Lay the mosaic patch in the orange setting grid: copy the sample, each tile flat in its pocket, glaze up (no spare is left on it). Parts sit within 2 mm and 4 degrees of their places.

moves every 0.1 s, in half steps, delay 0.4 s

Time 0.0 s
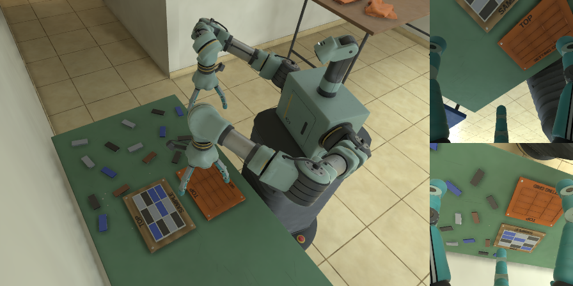C550 R506691461500600500534500406142t500418647i571541647m429541647e507656527 L504691377500600500466500594142t500582647i571459647m429459647e566643344

R503498500 L503498500
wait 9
B499499503
B497497510
B494494520
B490491531
B487489541
B485486550
B483484558
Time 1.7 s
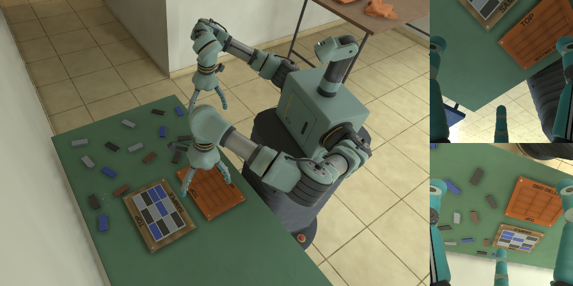C550 R506691460500600500535500406142t500418647i571541647m429541647e506656526 L506691376500600500465500594142t500582647i571459647m429459647e567643344

B480481565
B479479571
B478478575
B477478578
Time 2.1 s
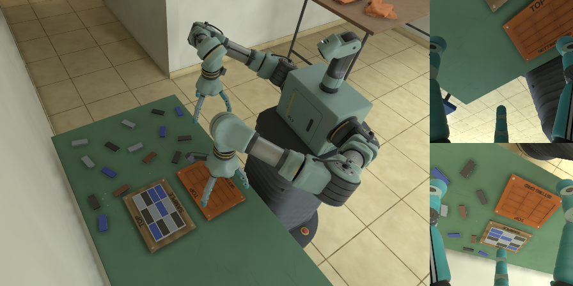C550 R510691452500600500548500412142t500418647i571541647m429541647e502655519 L521690369500600500452500588142t500582647i571459647m429459647e584643345

B476477581
B476476582
B476476580
B477477577
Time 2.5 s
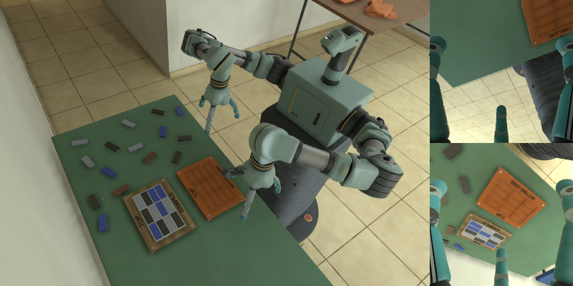C550 R518691440500600500566500425142t500418647i571541647m429541647e496656504 L546691362500600500434500575142t500582647i571459647m429459647e612643351

B478479574
B480480569
B482482562
B484484555
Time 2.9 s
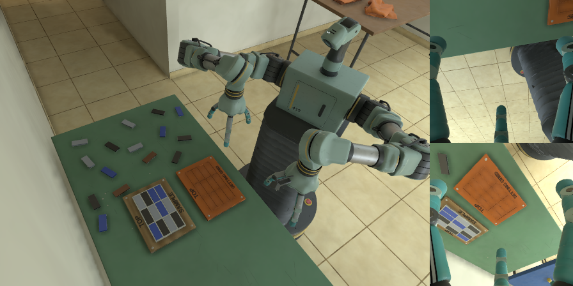C550 R530691430500600500582500443142t500418647i571541647m429541647e493656487 L576691361500600500418500557142t500582647i571459647m429459647e642643366

B486487547
B488490538
B491493528
B495495517
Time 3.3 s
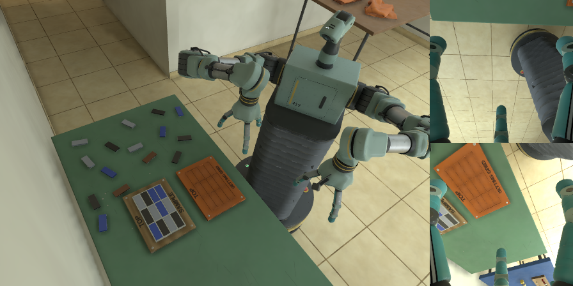C550 R541691423500600500592500460142t500418647i571541647m429541647e493656471 L600691365500600500408500540142t500582647i571459647m429459647e664644384

B498498507
hold
hold
hold
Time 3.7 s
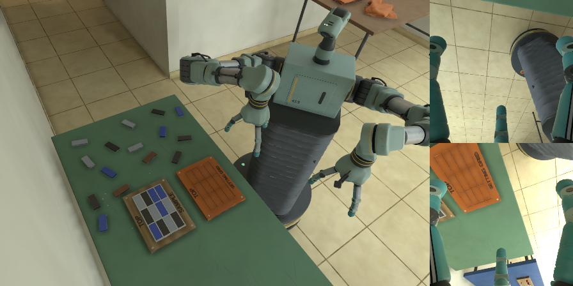C550 R547691421500600500595500470142t500418647i571541647m429541647e495656462 L612690369500600500405500530142t500582647i571459647m429459647e676644396

hold
hold
hold
hold
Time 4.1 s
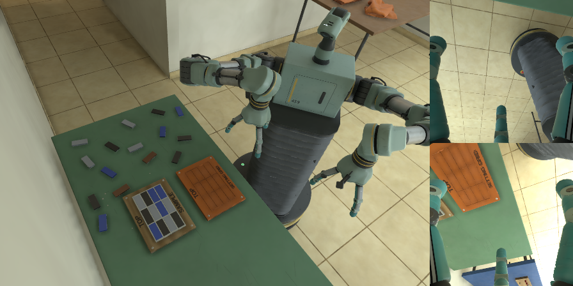C550 R547691420500600500596500470142t500418647i571541647m429541647e496656461 L613691369500600500404500530142t500582647i571459647m429459647e676644398

R493502505500502500500t500504500i497498500m503498500
R482508508t500512500i490494500m510494500
R470516513500506500500i490494500m510494500
R460520515500506500500t500509499i491495499m509495499
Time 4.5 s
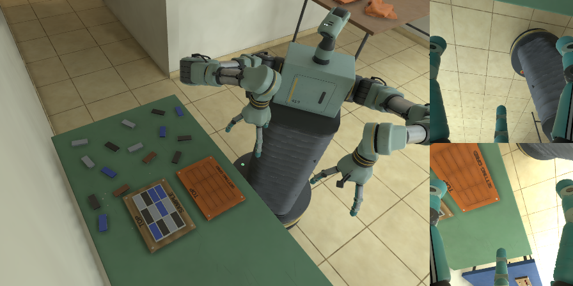C550 R547691421500600500596500470142t500418647i571541647m429541647e496656462 L613690369500600500404500530142t500582647i571459647m429459647e677643398

R452524519500508500500t500506500i491495500m509495500
R445528520500510500500t500505500i490495500m510495500
R438532522500512500500t500506500i490494500m510494500
R432536523500512500500t500507500i490494500m510494500
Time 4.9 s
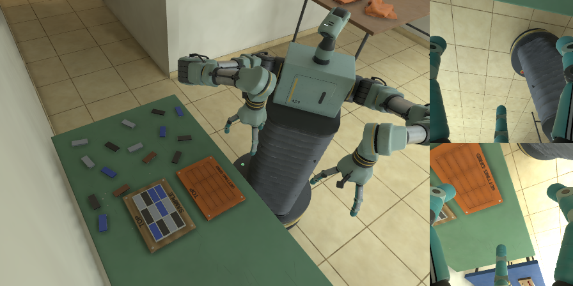C550 R544693422500600500595500468124t500430647i561535647m439535647e493657464 L613691369500600500404500530142t500582647i571459647m429459647e677643398

R428536524499512501500t500508500i490494500m510494500
R429538526499512501500t500508500i490494499m510494499
R429538526500512500500t500508500i490494495m510494495
R429536523501512501500t500508500i490494491m510494491
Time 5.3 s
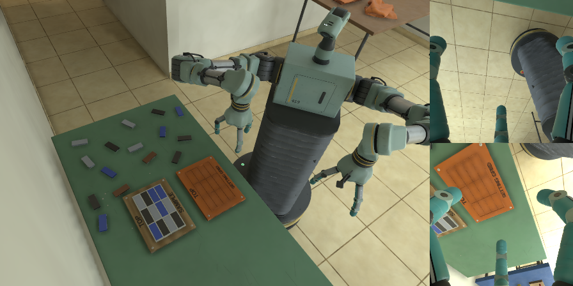C550 R533699425501600500593499462101t500437647i549529647m451529647e487661472 L613691369500600500404500530142t500582647i571459647m429459647e677643398

R428536524501512501500t500509500i488493487m512493487
R429536523499512501500t500511495i496498494m504498494
R429538526499512501500t500512492i497498495m503498495
R429536526500514500500t500512489i498499498m502499498
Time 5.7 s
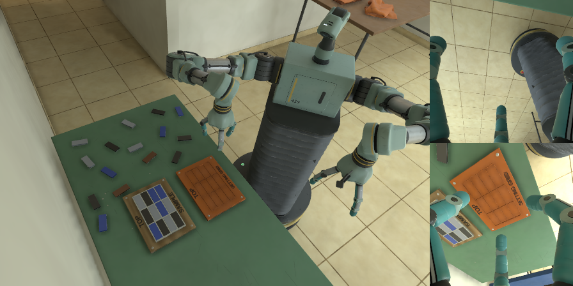C550 R519707429501600500589499455075t500447647i536521644m464521644e481667484 L613691369500600500404500530142t500582647i571459647m429459647e677643398

R431536524501514501500t500510494
R431536524500512500500t500504501i496497497m504498497
R429538523499512501500t500499501i499500500m501500500
R428536524499512501500t500500495
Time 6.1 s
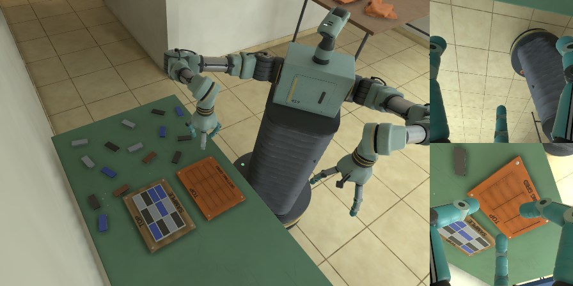C550 R505714433500600500586500448053t500462641i528516634m472516634e478672495 L613691369500600500404500530142t500582647i571459647m429459647e677643398

R428536524500512503500t500501496i500500501m500500501
R431536524501512501500t500502498i497498498m504498498
R431536524500512500500t500500499i500500499m500500499
R431536524499514501500t500501498i501501500m499500500
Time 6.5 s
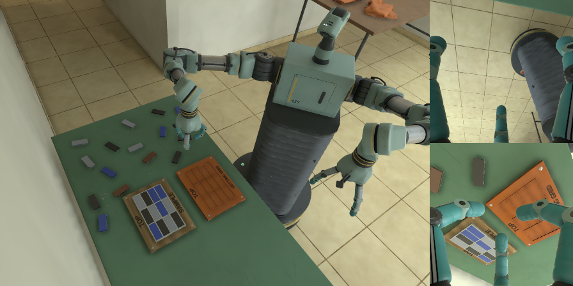C550 R491722437501600500581499441045t500467638i525515632m474515632e476676504 L613691369500600500404500530142t500582647i571459647m429459647e677644398

R429536526499512501500
R428536524499512501500
R428536524500512500500
R429536523501512501500
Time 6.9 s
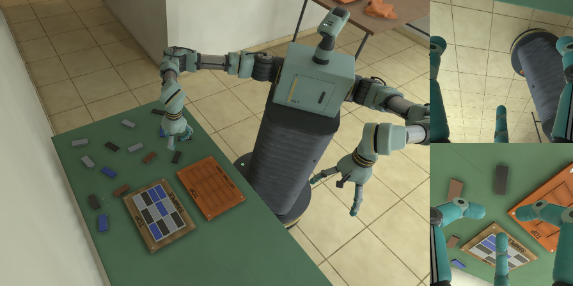C550 R477729441501600500576500435042t500469634i525514632m476514632e475679510 L613691369500600500404500530142t500582647i571459647m429459647e677644398

R431536524500512503500
R431536524499512501500
R432536523499512501500
R435534522500512500500
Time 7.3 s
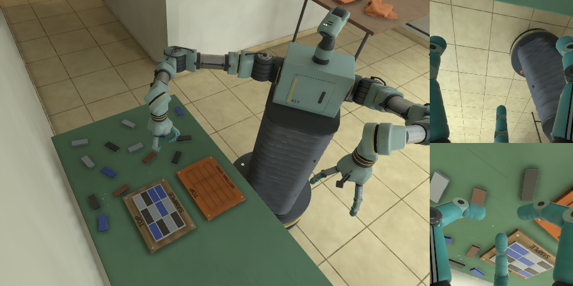C550 R463737445501600500571499429044t500469632i526515632m474515632e475681515 L613691369500600500404500530142t500582647i571459647m429459647e677644398

R443532519501510501500
R450530517500510503500
R461526514499508501500
R471520512499506501500
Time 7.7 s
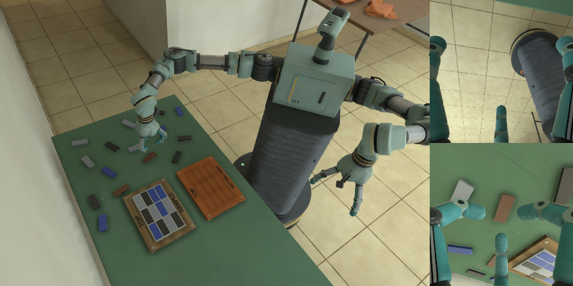C550 R450744449501600500565500424044t500469632i526515632m474515632e475683515 L613691369500600500404500530142t500582647i571459647m429459647e677644398

R481514510
R486510507499502501500
R493508505
R497504503500502500500
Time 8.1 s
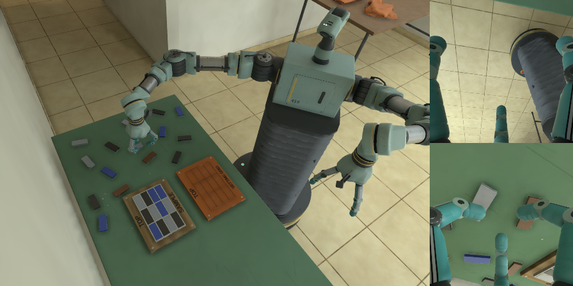C550 R441750452500600500560500420044t500469632i526515632m474515632e475685514 L613691369500600500404500530142t500582647i571459647m429459647e677644398

hold
R501498501
hold
hold
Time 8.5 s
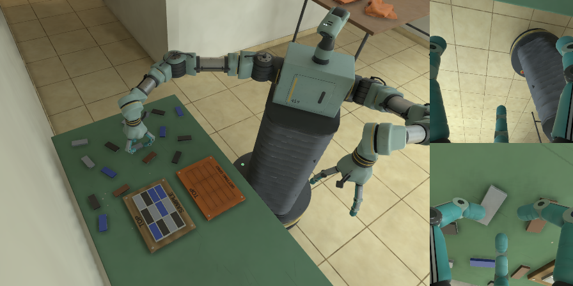C550 R438753453500600500559500420044t500469632i526515632m474515632e475686513 L613691369500600500404500530142t500582647i571459647m429459647e677644398

hold
hold
R504492501
R506492502
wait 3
R490508505
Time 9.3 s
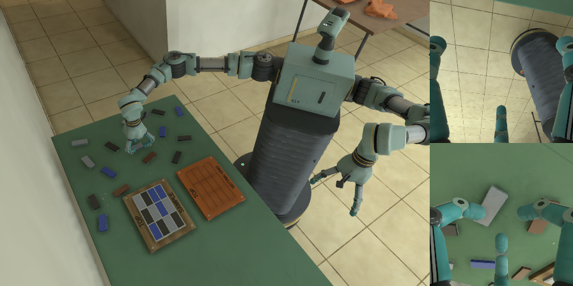C550 R438753453500600500559500419044t500469632i526515632m474515632e475686512 L613691369500600500404500530142t500582647i571459647m429459647e677644398

R482520508
R485528508
R495524506
R500518503
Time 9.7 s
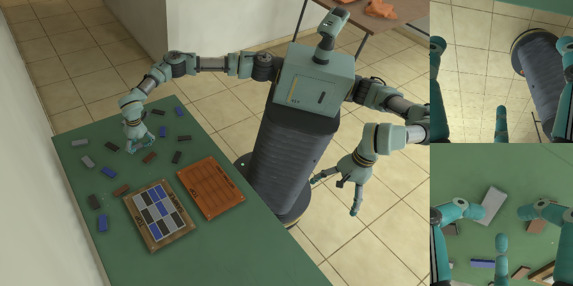C550 R438753453500600500559500419044t500469632i526515632m474515632e475686513 L613691369500600500404500530142t500582647i571459647m429459647e677644398

R501512501t500502500i497498500m503498500
Rt500510500i496497500m504498500
Rm504498500
Rt500504500i496498500m504498500
